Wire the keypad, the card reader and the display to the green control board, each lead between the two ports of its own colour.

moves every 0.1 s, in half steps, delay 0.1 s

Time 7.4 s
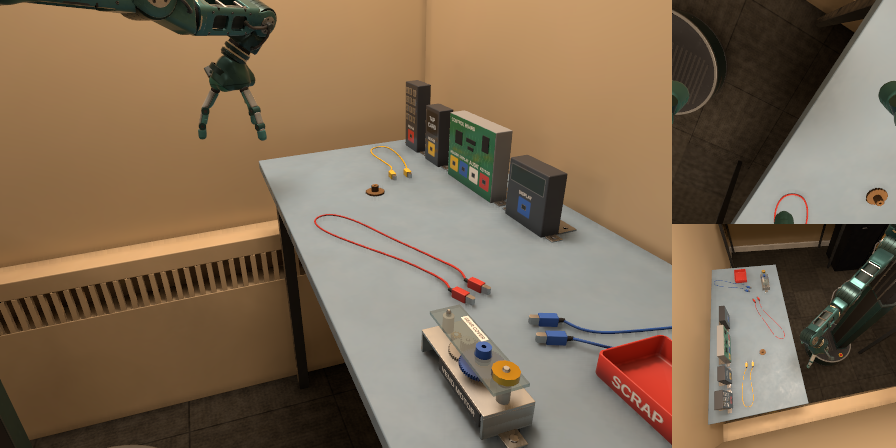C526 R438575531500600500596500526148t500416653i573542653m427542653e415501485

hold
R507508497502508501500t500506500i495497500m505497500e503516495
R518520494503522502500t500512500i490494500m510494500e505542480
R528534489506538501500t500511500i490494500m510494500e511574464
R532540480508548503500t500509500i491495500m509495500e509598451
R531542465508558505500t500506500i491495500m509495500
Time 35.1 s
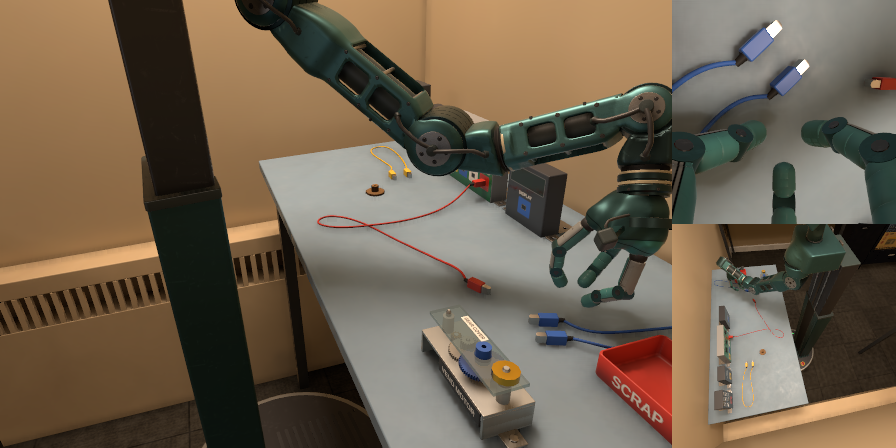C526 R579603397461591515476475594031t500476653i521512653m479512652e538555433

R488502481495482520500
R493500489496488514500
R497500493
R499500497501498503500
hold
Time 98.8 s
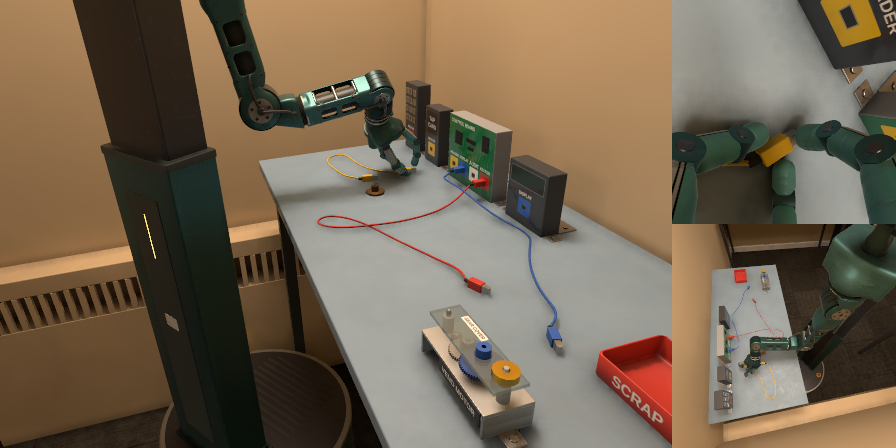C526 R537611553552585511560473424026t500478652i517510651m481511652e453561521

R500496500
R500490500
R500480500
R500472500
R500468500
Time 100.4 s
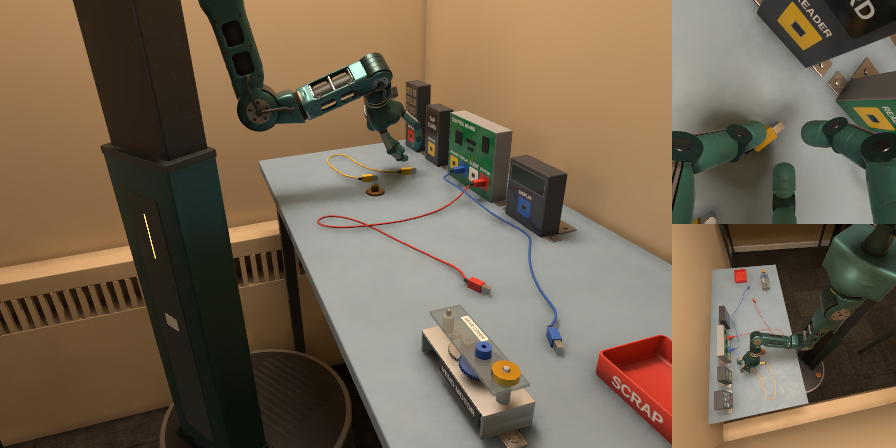C526 R536599552549586513542489410032t500476652i521512652m479512652e451561520

R490464496538552514500
R490462496540554515500
R489464495540554515500
R489462495542554516500
R489462495542554516500
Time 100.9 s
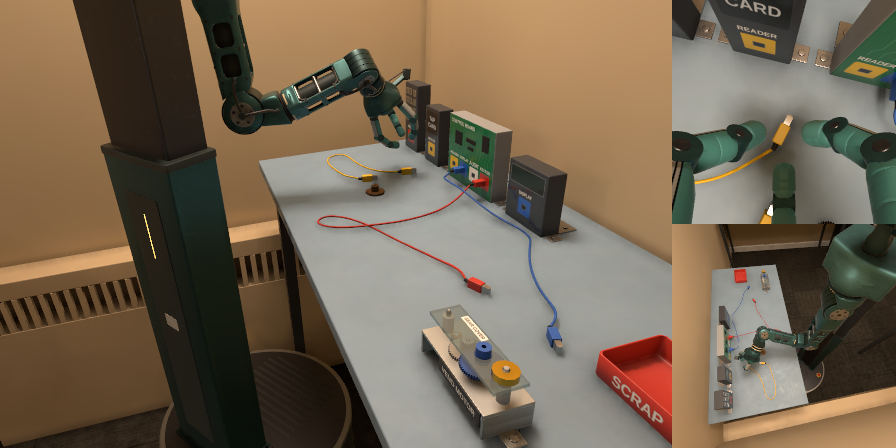C526 R533589551545587522495527404032t500476652i521512652m479512652e443562519

R490462494542554516500
R490464494542552516500
R490468494540548515500
R490472494536542513500
R493476493530536512500
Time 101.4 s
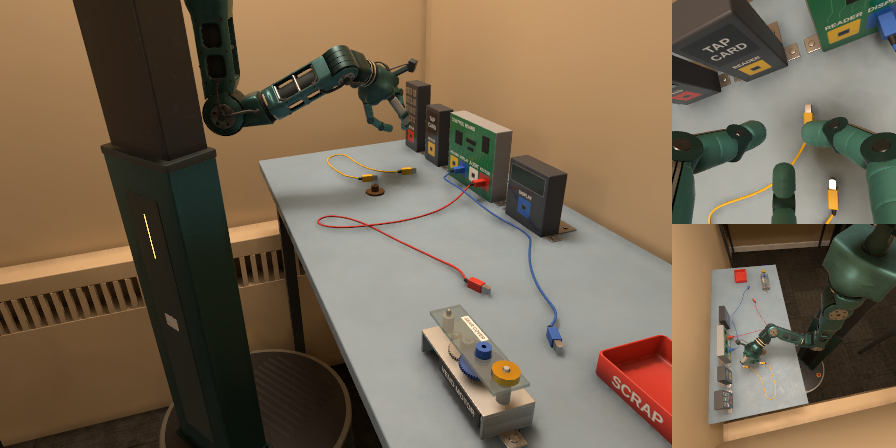C526 R530580550545583533451554432032t500476652i521512652m479512652e433562518

R494480494525528509500
R495484497518522504500
R497490498512514503500
R498494499506506501500
hold
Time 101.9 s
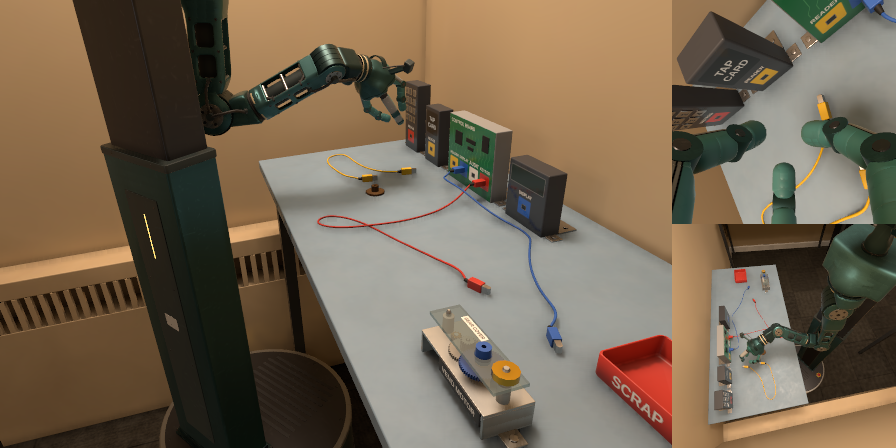C526 R529576549547580538438560450032t500476652i521512652m479512652e429561519

hold
R500500500500500500500
hold
R500508500e500508500
R500522500e500522500
R500538500e500536500
R500548500e498542499
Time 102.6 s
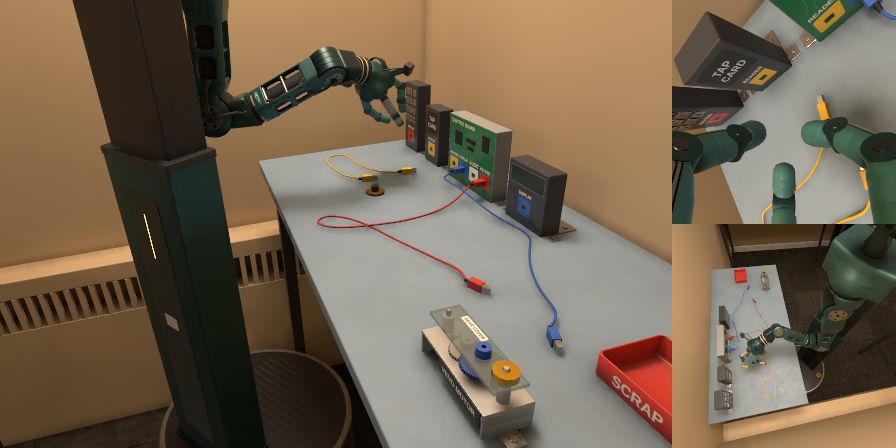C526 R529579549547580538438560450032t500476652i521512652m479512652e428565519

R500552500e497544501
R500550500e498544499
R500546500e500544500
R500542500e500544500
R500542500e500544500
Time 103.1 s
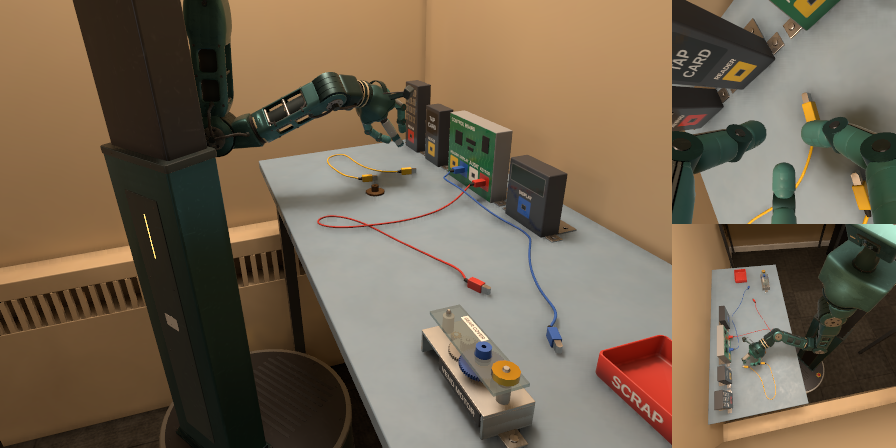C526 R529592549547580538438560450032t500476652i521512652m479512652e428577519

R500542500e500544500
R500544500e500544500
R500538500e503544499
R500526500e506540499
hold
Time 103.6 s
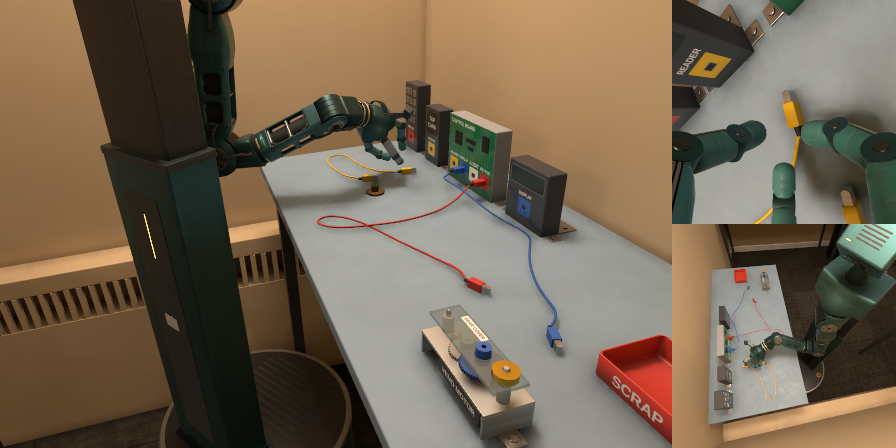C526 R529602549547580538438560450032t500476652i521512652m479512652e428586519

hold
hold
hold
hold
R506508506500508500500t500502500i499499500m502499500
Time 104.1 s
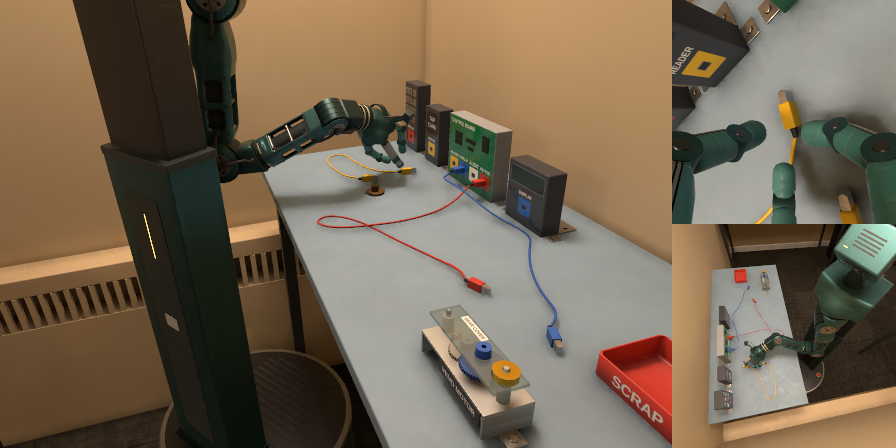C526 R529603549547580538438560450032t500476652i521512652m479512652e429589519

R511512509500514500500t500503499i497498499m504498499
R513514510499516502500t500501500i499499500m501499500
R514512511500516500500t500501500i498499499m503499499
R514512511500516500500t500504499i494497498m506497498
R511514512500516500500t500499500i500500501m501500500
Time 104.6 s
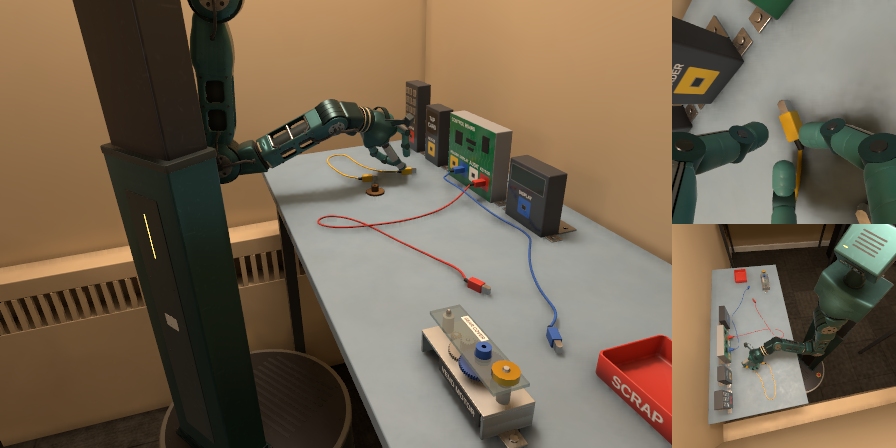C526 R533606551551580532432560458026t500478652i519511651m482511652e428589517

R509518508500512500500t500503499i497498499m504498499
R504522505t500498501i503502501m497502501
R502522501500502500500m497502501
R500518500
R500510500i501501501m498501501
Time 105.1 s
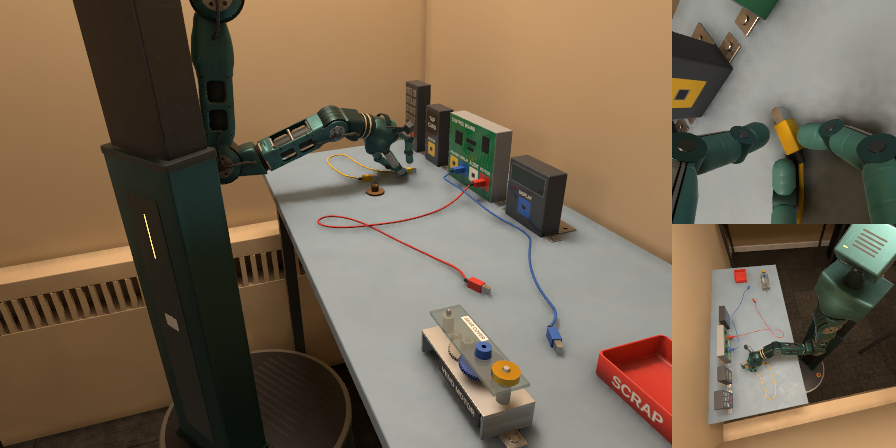C526 R534611553553580528429560463026t500478652i518511652m482510652e428589516

hold
Rt500502500i500500501m501499501
Rt500504501i497498501m503498501
Rt500504500
Rt500505500i496498500m504498500
Rt500506500i496498500m505497500
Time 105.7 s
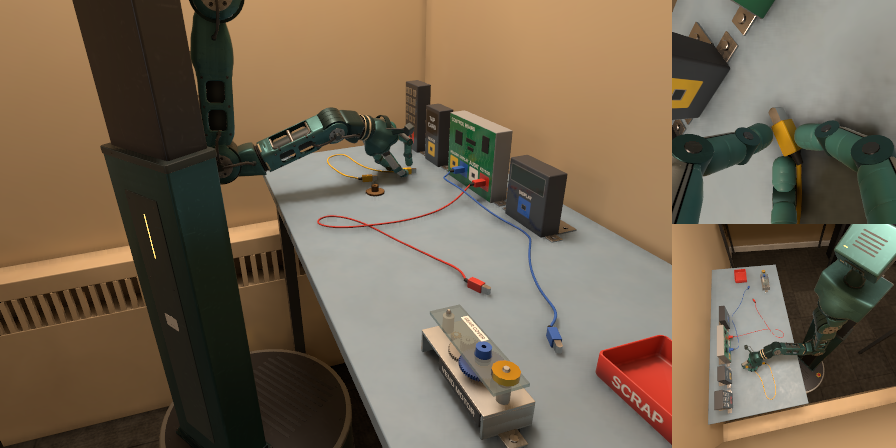C526 R534612553553580528429560463018t500482653i515509652m485509653e428589516

Rt500505500i496498500
Rt500505500i501500500m501500500
Rt500504498i495497498m505497497
Rt500507497i491495496m509495496
Rm509495496
hold
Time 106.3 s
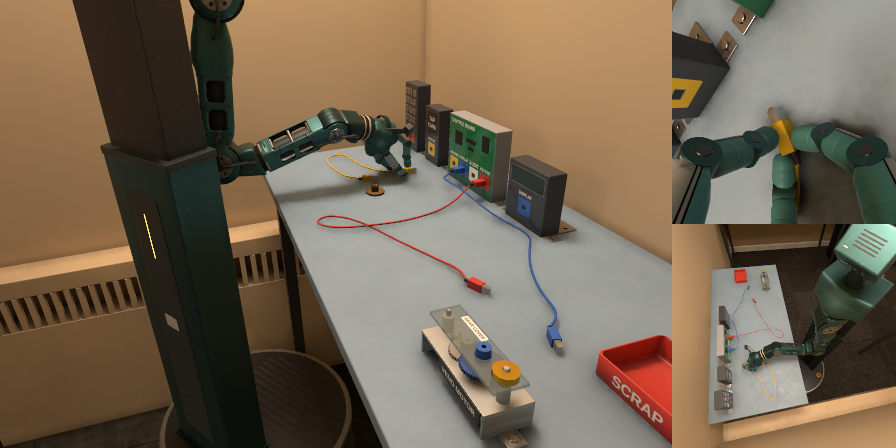C526 R534612553553580528429560463011t500487652i513507653m487507653e428589516

R500498500
R502490501
R502476501
R500464500t500504498i491495495m509495495
R500464500t500504498i490494495m510494495
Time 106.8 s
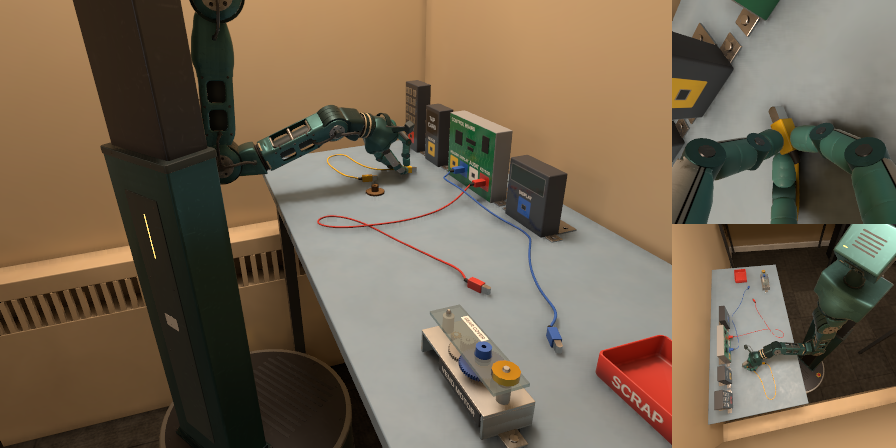C526 R534608553553580528429560463009t500490651i513507653m488507653e429589516

R500470500t500504498
R500482500t500502499i492495496m509495496
hold
Rt500503499m509495495
Rt500504498i490494495m510494494
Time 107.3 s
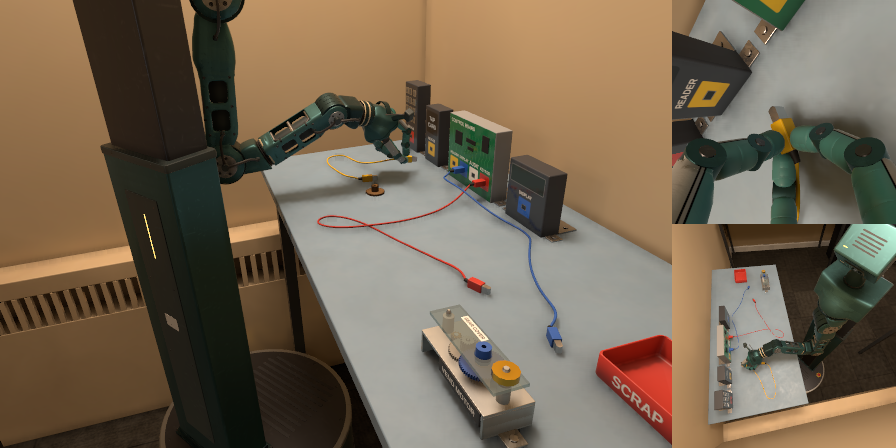C526 R534603553553580528429560463008t500491651i513507653m488507653e430589516

R500500500498500499500i489494494m512493494
R502500504489498498500t500502499i492495496m509495496
R505502510479494496500
R507504516469492493500t500502499i491495496m509495495
R507504519463492491500t500503499i490494495m511494494
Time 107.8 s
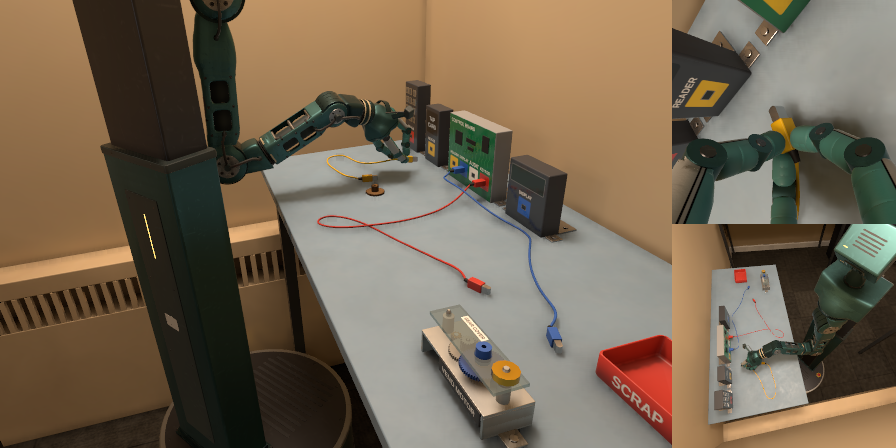C526 R535603554553581523430558457008t500492651i513507653m488507653e431589516

R509502520454492490500t500504498i489493494m512493493
R510500522450490490500
R509500524448490489500
R509500524448490489500t500502499i491495495m509495495
R507500523448492489500i491495496
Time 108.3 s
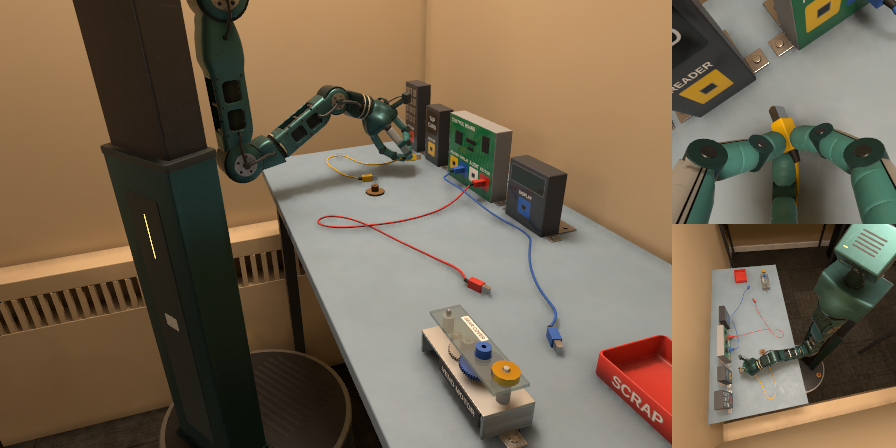C526 R537604558560580494439540431007t500493650i513507653m488507653e439589518

R507500523448492489500
R506500525448492489500t500503499i490494495m510494495
R506502525447490486500i489493494m511493494
R507506523447490486500t500504498
R505510522449492487500t500502499i491495495m509495495
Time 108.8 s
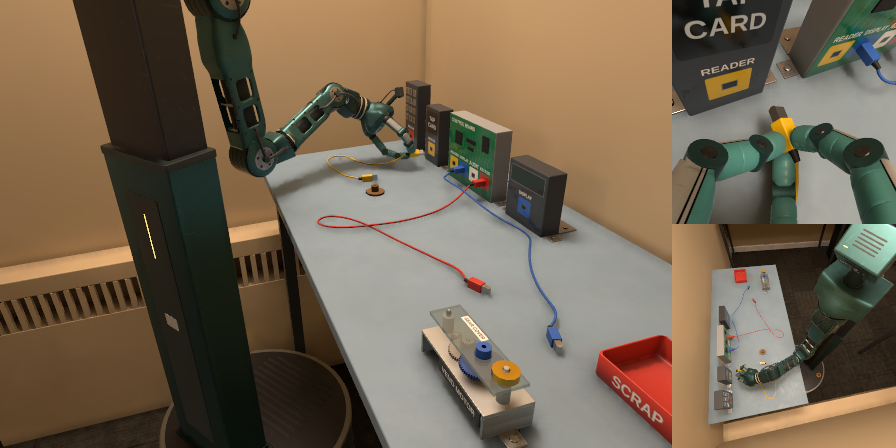C526 R539604564571560462449505414007t500493651i513507653m488507653e446589526

R504512519454492488500
R504514517457494490500
R505512515463494491500
R503508514472494492500
R501506510480496495500
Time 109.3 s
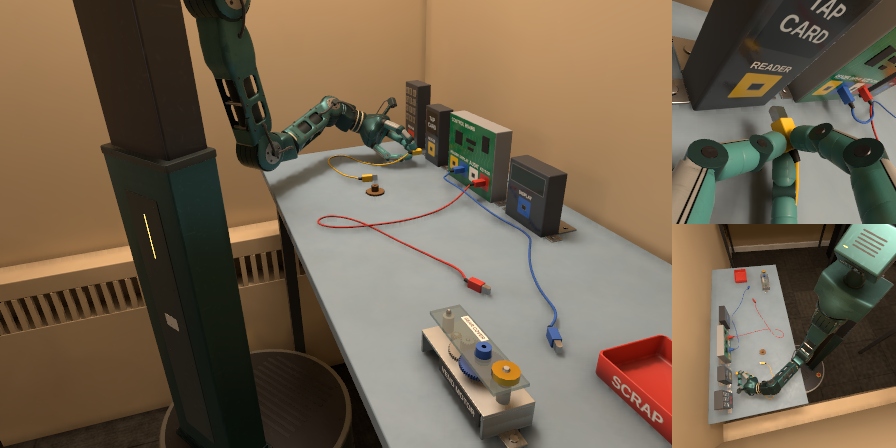C526 R541606568577536448453478415007t500493651i513507653m488507653e448588530

R500504507486498496500
hold
hold
R500500500500500500500
hold
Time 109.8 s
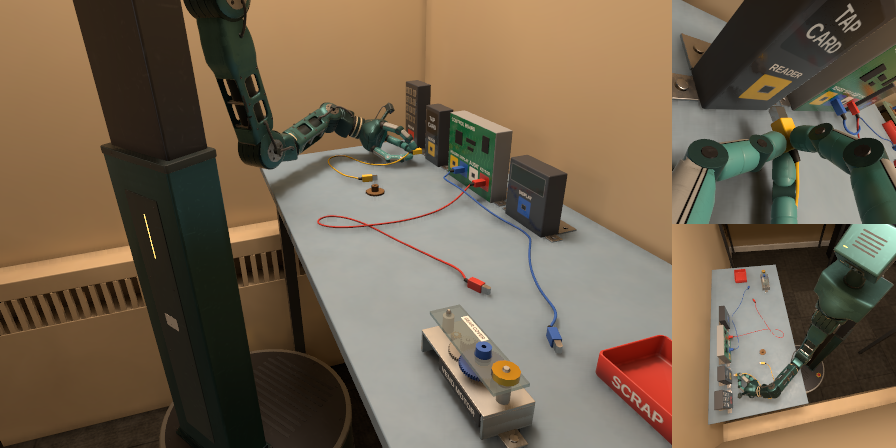C526 R541607570580527446454470417007t500493651i513507653m488507653e449588532

hold
R506500501503498499500
R512500503504494500500
R517500503504496500500
R517500503
R516500505
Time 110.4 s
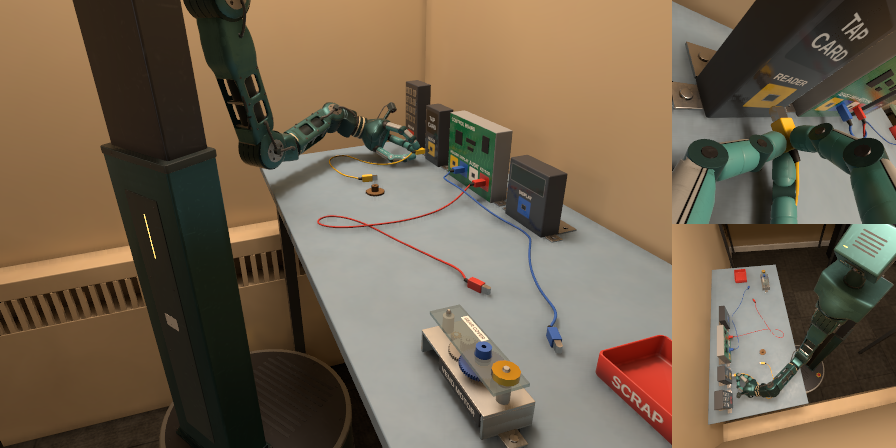C526 R544607570581529448456472415007t500493651i513507653m488507653e449588532

R513500506
R511500505
R510500504
R511500502
hold
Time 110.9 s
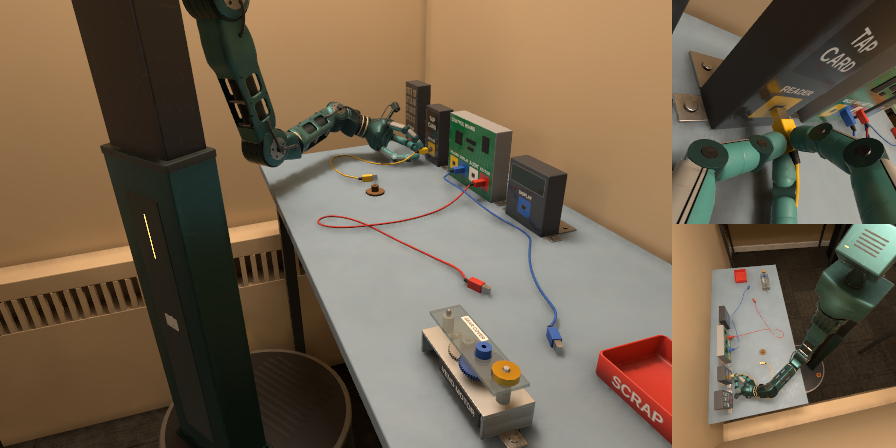C526 R546607571581529448455472415007t500493650i512507653m488507653e451587534

Rt500502499i490494495m511493495
Rt500501500i492495496m510494496
R507498500m510494495
R499498497t500502499i490494495m511493494
R489500495m512493494
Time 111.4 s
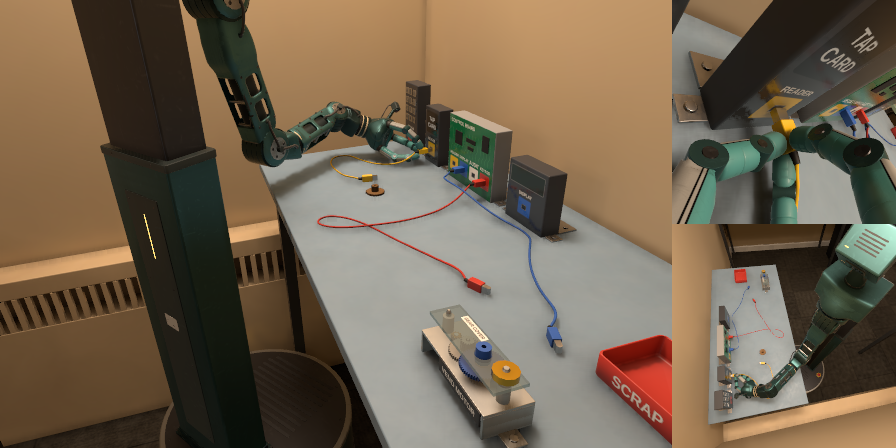C526 R546607571581529448455472415007t500493651i512507653m488507653e451587534

R481502493t500501499i492495496m510494495
R476500492
R483498494t500502499i490494495m510494495
Rt500503498i489494494m512493494
Rt500504498
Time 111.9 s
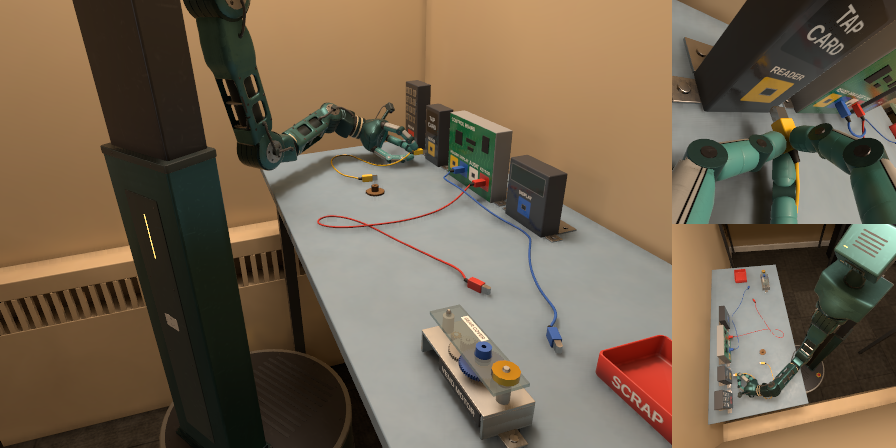C526 R542607569581529449456472415007t500493650i512507653m488507653e448588531

hold
Ri489493494m512493493
hold
R499498502502498501500
R502496504506494501500t500501500i490494495m510494495
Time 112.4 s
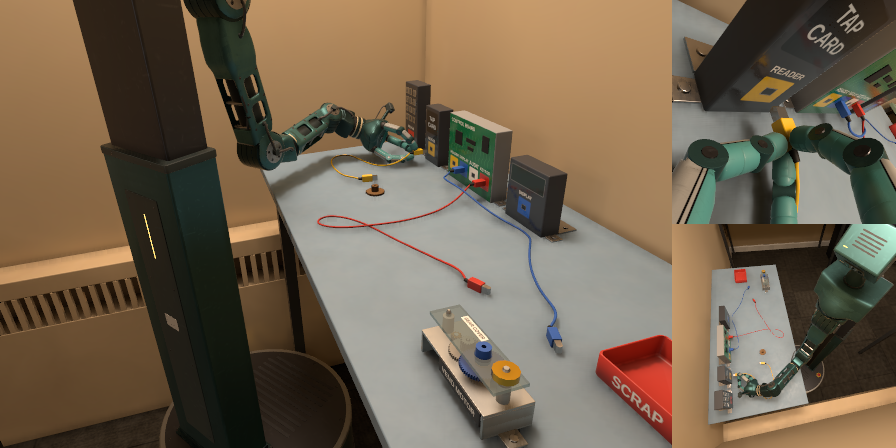C526 R542607570581529449456472415006t500494650i512507653m488507653e448588531

R505496503508492503500i491495495m509495495
R506498501m510494495
R508500503t500502499i489494494m511494494
R511502505t500503498m512493493
R513500506i488493494
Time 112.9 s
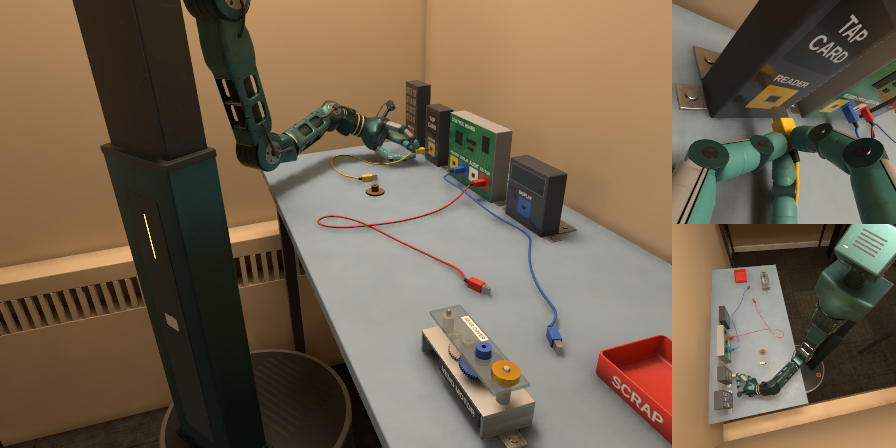C526 R544606571582532453459475412006t500494650i512507653m488507653e448588530

R514500504
R511500502t500501500i491495495m510494495
R507502497t500502499i490494494m511494494
Rt500503499i489493494m512493494
R502500501t500502499i490494495m510494494
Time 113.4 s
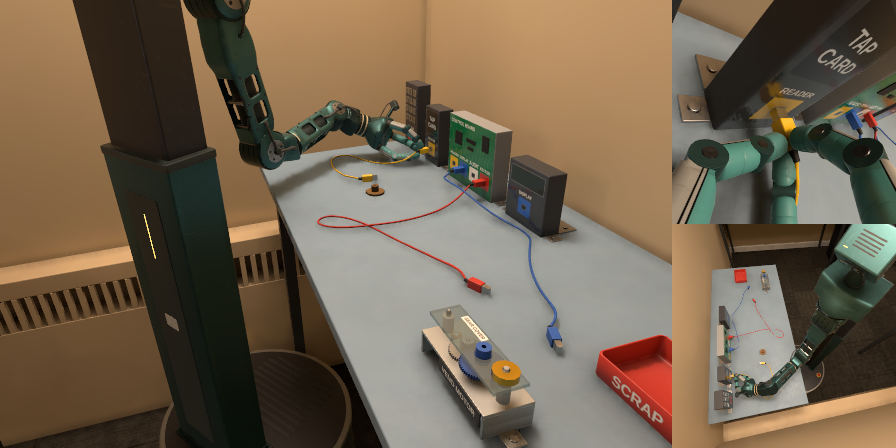C526 R546606571582532453459475412006t500494650i512507653m488507653e450588531

R501498506t500501500i491495496m509495495
hold
Ri491495495m510494495
R504500500t500502499i489494494m511494494
Rt500503498i488493493m512493493
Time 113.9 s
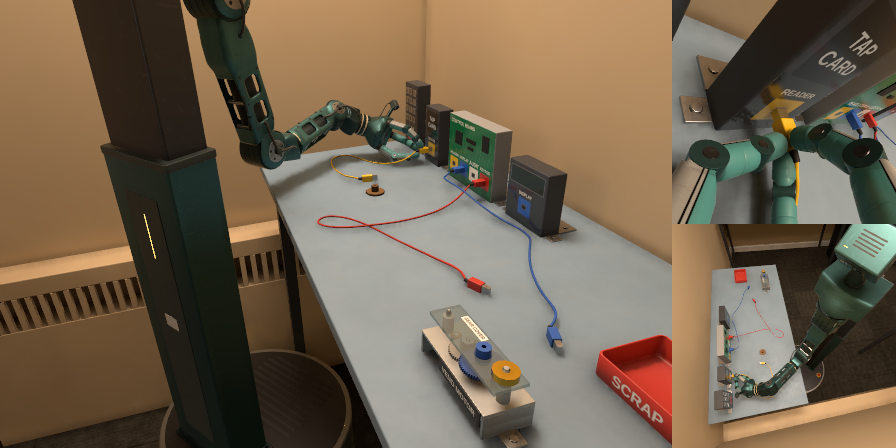C526 R546606572582532453459475412006t500494650i512507653m488507653e450588532

R507500500t500501499i491495495m510494495
Rt500501500
R506500501
hold
hold
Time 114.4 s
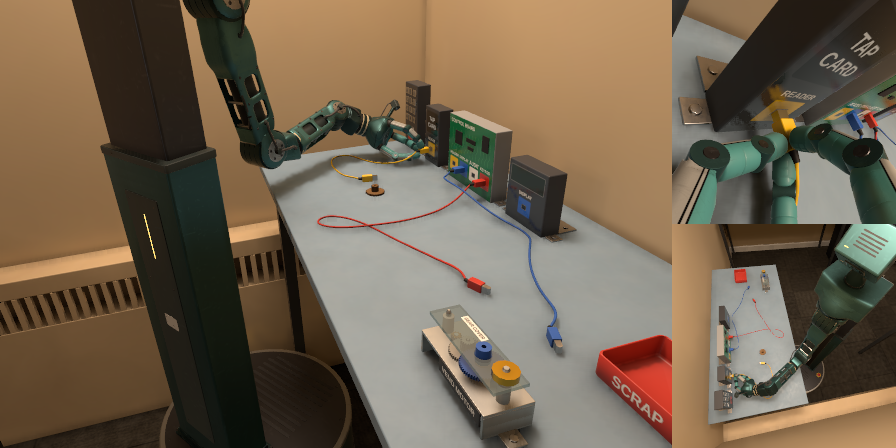C526 R546606572582532453459475412006t500494650i512507653m488507654e450588532

R508498503503498502500
R511498502505496503500
R512498503
R510498504
hold
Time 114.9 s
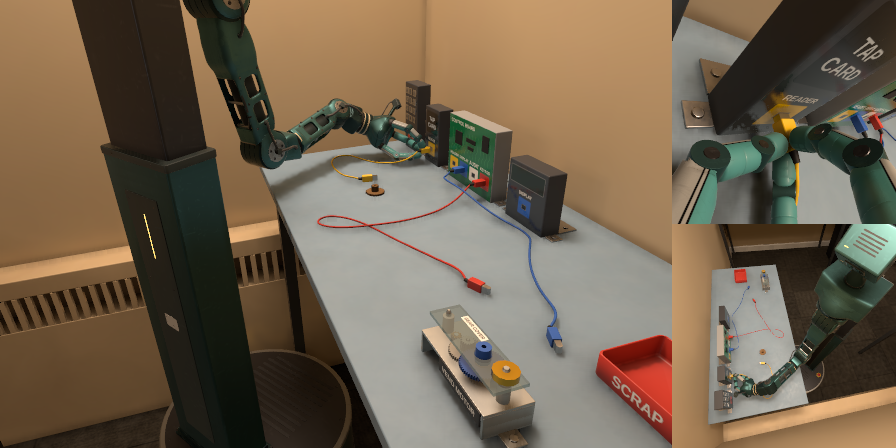C526 R547606572582534454461476411006t500494650i512507653m488507654e450588532

hold
Rm510494495
R506500501t500497500i495497497m507496496
R504500500t500491502i501500499m500500498
R501500498t500487502i505503499m496502499
R495500497498502499500i505503500m495503500
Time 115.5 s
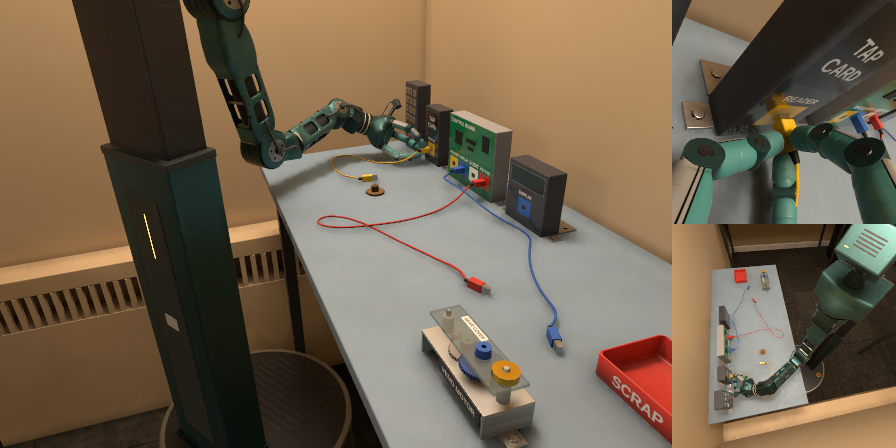C526 R547606572582534455461476411014t500486652i514508652m486508653e450588532

R486502496497506498500m496503499
R478504493495506497500t500498500m496502500
R475504491495508497500t500503500i498499500m502499500
R481502493497508498500t500505500i496497500
R489500495496506500500m503498500
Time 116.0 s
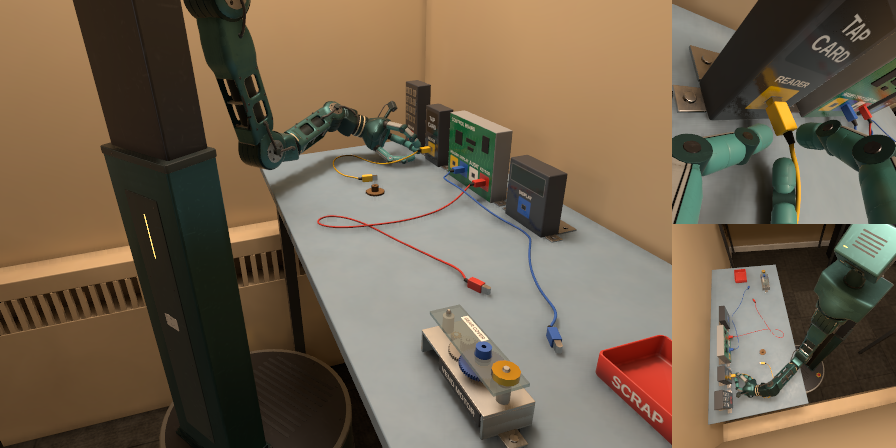C526 R543607570580531449455474414018t500483652i516509653m485509652e449588532

Rt500505500i495497500m504498500
R497500501t500504500i495497500m504498500
Rt500505500i495497500m504498500
Rt500505500i495497500m505497500
R500500500t500505500i499499500m505497500
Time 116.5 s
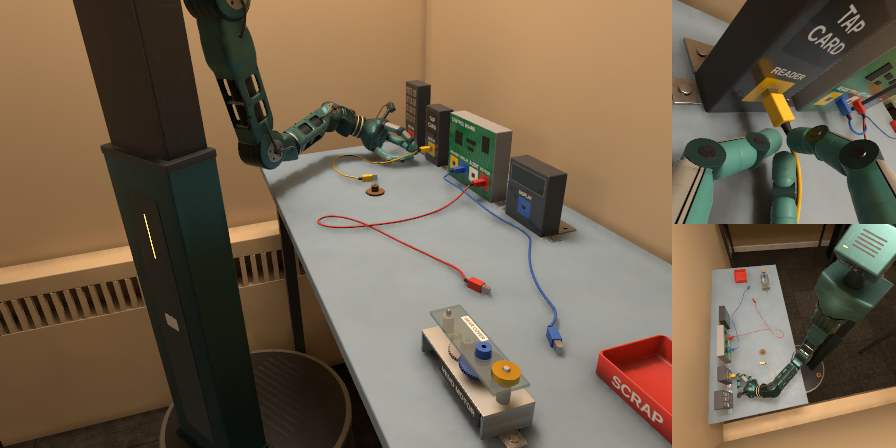C526 R542607570580530447454473415006t500490652i510506653m489506653e449588532

Rt500505500m505497499
R511500502t500505500i500500499m506497499
R518500504t500505500m506496499
R522498509t500506499m507496499
R523496512m508495498
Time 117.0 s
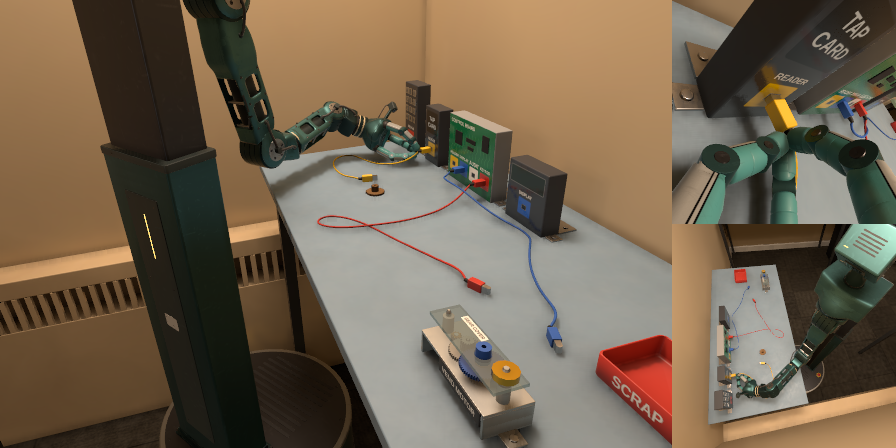C526 R543607570579530447454473415000t500497653i510506653m491505655e450587533

R528496512t500503498i494496497m509495495
R531498510t500507496i488493494m515491491
R528498508t500505497i489494495m514492492
R525498506
R520498505
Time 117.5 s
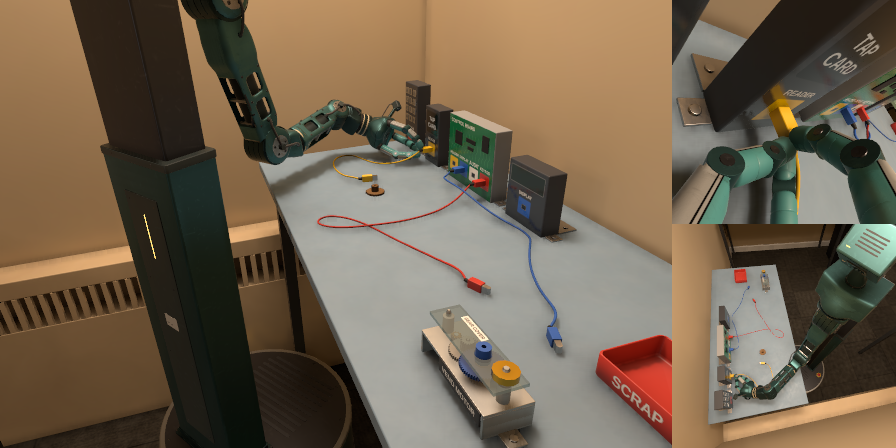C526 R546607572579530447454472416001t500502650i512507654m490506656e453586536

R515498502m514492492
R507498500t500497501i492496496m509495494
R501500498t500494501i493496497m507496495
R498500496t500486502i500500499m499501497
R496500495t500480502i505503499m493504497
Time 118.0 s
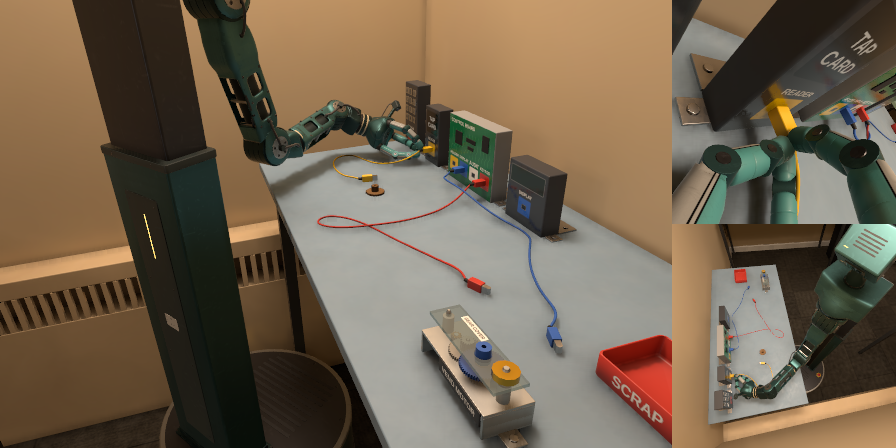C526 R545606572580530447454473415001t500498650i511506653m490506654e452587535

R496500500t500474502i509505499m488507497
R493498503t500482502m487507499
R485494509t500495500i505503500m489506499
R477490514t500502500m497502500
R473490516t500503500m502499501
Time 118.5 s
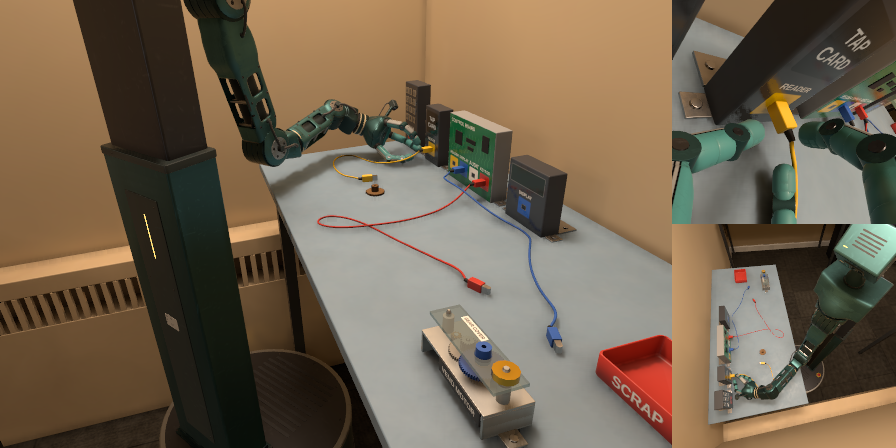C526 R542605573580530448454473415032t500476652i519511652m477513651e451587535

R475490517
R485494512
R495498504
hold
hold
R491486485506504499500t500498500i502501500m499501500
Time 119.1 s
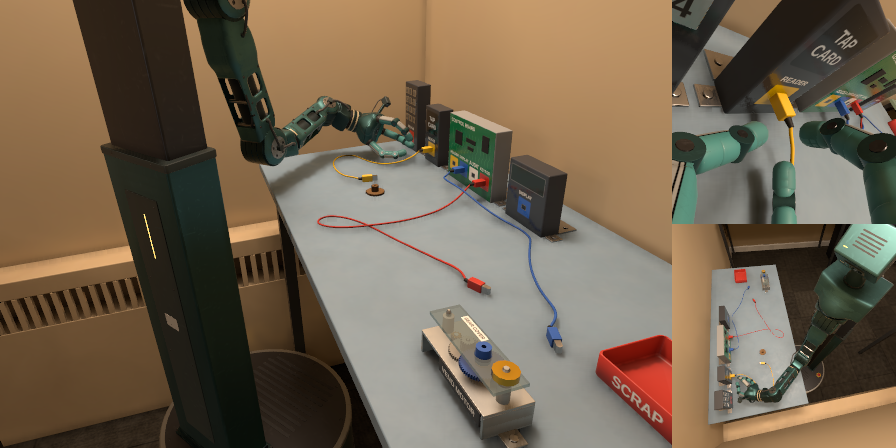C526 R539604576580530447454473415029t500477652i519511652m480511652e450587535

R480472468509510496500
R470462450514516497500
R465456438518518497500
R462454422521520497500
R462456410524524496500
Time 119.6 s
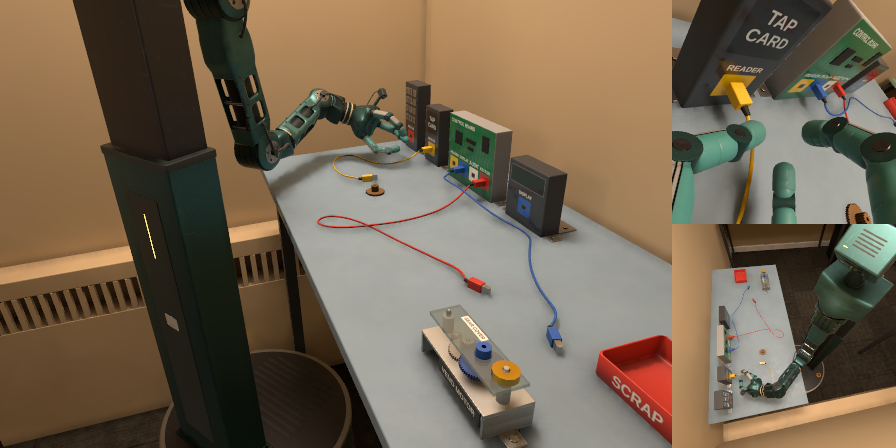C526 R533597566575534444446482418032t500475652i521512652m479512652e446588530

R469462403527524498500
R477472396529524499500
R492484391527522498500
R505492390527520498500
R515502389528520496500
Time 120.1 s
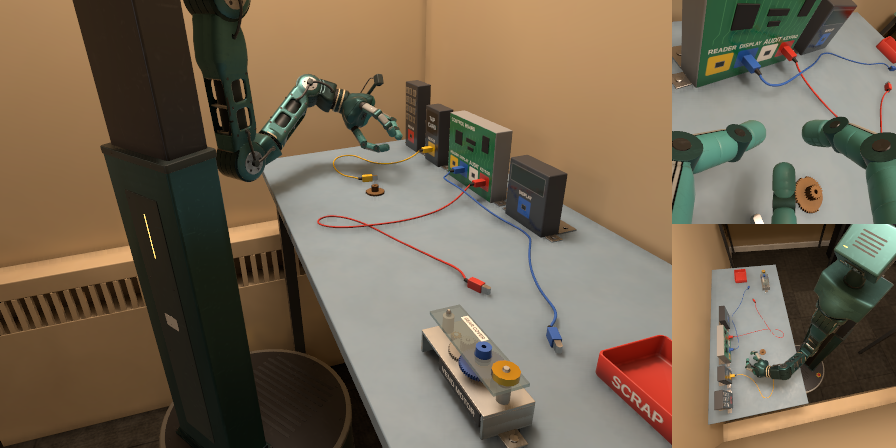C526 R526589538563549440429504429032t500475652i521512652m479512652e436589515

R523510392530520497500
R526516394529520495500
R527518397529520492500
R524520397530522490500
R521516398529522487500
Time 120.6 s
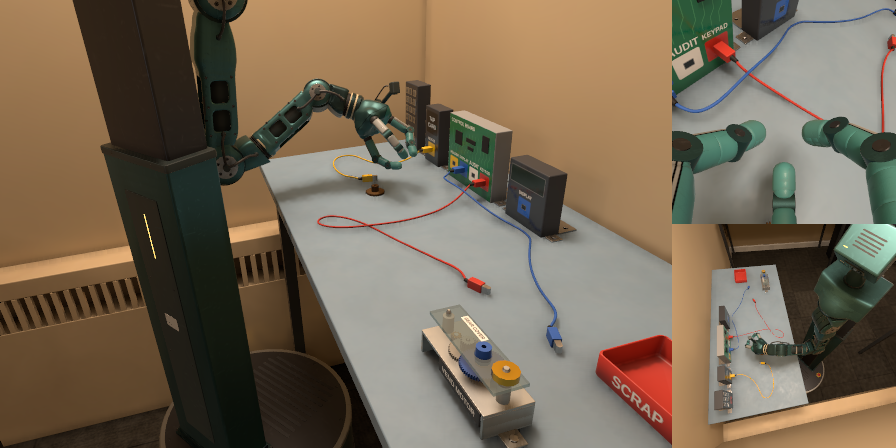C526 R531592512556561444420523445032t500475652i521512652m479512652e428589515

R519514398529524487500
R517512397526524488500
R516508395526524488500
R513508393526524488500
R515508389529524487500
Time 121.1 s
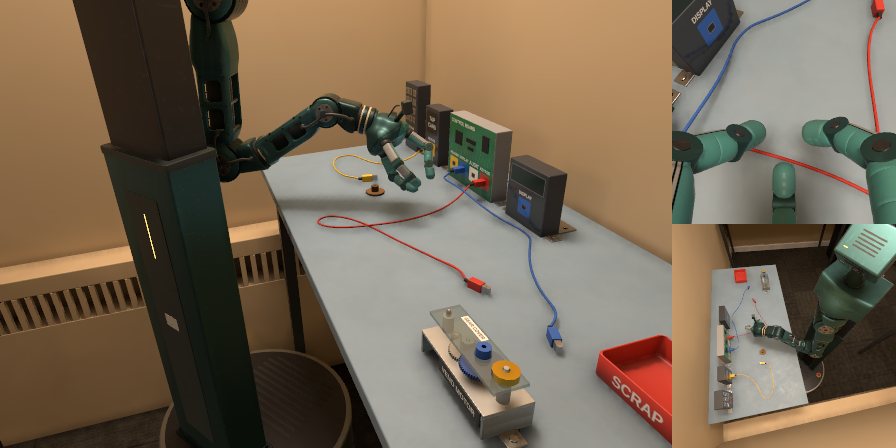C526 R536596483551570451414544475032t500475652i521512652m479512652e433589520

R516508387528522489500
R518508388528520489500
R519512390528518489500
R521516391530516490500
R518518391530516490500
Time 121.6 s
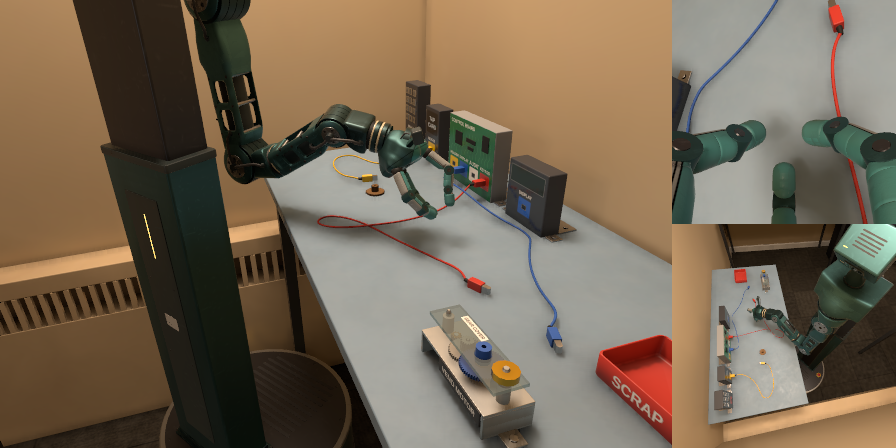C526 R540598457550577460417555501032t500475652i521512652m479512652e445589514

R512518397528516489500
R507518405525516490500
R502514421520514491500
R500510436517514492500
R498508454511510493500
